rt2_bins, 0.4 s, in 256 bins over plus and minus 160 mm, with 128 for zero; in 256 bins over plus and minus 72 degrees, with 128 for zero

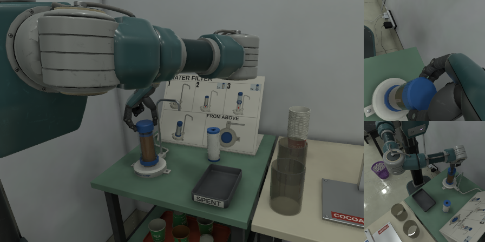R 406 139 173, 11 -8 -99, -77 62 -14, 50, tips 16 13 124, 24 78 125, 6 78 125, -10 42 56, -22 42 51. Camera -128 -504 499, 70 62 -37, 64 -76 -7

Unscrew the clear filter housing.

0 127 127 128 128 128 218 161 128 128 128 128 128 128 128 128 128 128 128 128 128 128 128
